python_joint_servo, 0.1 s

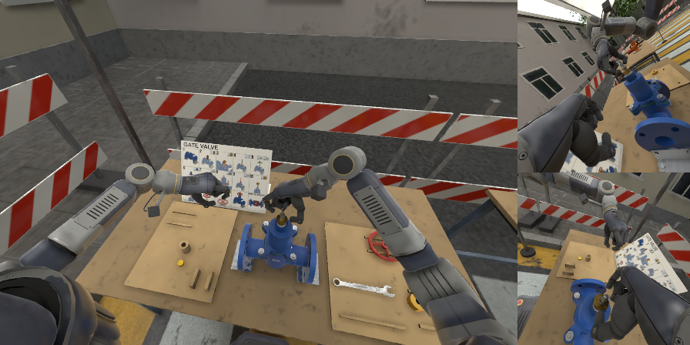R joints 23 53 -56 91 74 -90 -12, 429 1 1030, -30 6 -95, 35 93 -5, 29, tips 17 17 107, 16 78 107, 6 43 74, -10 40 63, -22 39 59. L joints 75 60 -88 87 120 -60 -74, 479 202 997, 17 -42 -89, -33 83 -45, 13, tips 18 -27 107, 17 -67 107, 6 -43 74, -10 -40 66, -22 -39 59. Torso joints 651. Base. Camera 114 15 1515, 70 12 -70, 17 -99 0
right.servo_j([0.409, 0.919, -0.971, 1.585, 1.297, -1.564, -0.209])
right.gripper.move(0.029)
right.move_thumb(0.017, 0.017, 0.107)
right.move_index(0.016, 0.078, 0.107)
right.move_middle(0.006, 0.043, 0.074)
right.move_ring(-0.010, 0.040, 0.063)
right.move_little(-0.022, 0.039, 0.059)
left.servo_j([1.308, 1.050, -1.542, 1.522, 2.091, -1.054, -1.292])
left.gripper.move(0.013)
left.move_thumb(0.018, -0.027, 0.107)
left.move_index(0.017, -0.067, 0.107)
left.move_middle(0.006, -0.043, 0.074)
left.move_ring(-0.010, -0.040, 0.066)
left.move_little(-0.022, -0.039, 0.059)
torso.move(0.651)
base.move(0.000, 0.000, 0.000)

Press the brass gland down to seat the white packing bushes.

right.servo_j([0.412, 0.927, -0.959, 1.618, 1.282, -1.569, -0.146])
right.move_thumb(0.016, 0.016, 0.107)
right.move_index(0.016, 0.077, 0.108)
right.move_ring(-0.010, 0.040, 0.065)
right.move_little(-0.021, 0.039, 0.059)
left.move_ring(-0.010, -0.040, 0.065)
